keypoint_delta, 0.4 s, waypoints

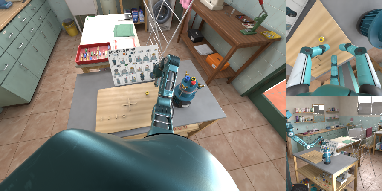R 109 600 495, 0 100 -1, 49 -1 -87, 32, tips 0 -24 152, 21 12 152, -21 12 153. Base. Head 34 57. Camera 795, 0 84 54, 100 0 0

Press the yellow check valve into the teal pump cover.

R425622516498500496501501508t500500500i500500500m500500500 B500500500
